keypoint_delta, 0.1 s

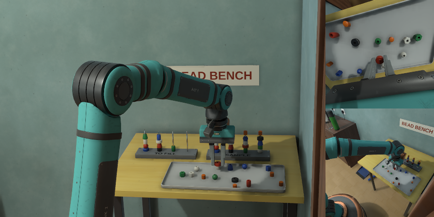R 144 709 1618, 0 100 0, -98 0 19, 21. Camera 757, -2 30 95, 100 5 0

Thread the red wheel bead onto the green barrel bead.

R476461531496501500505501498
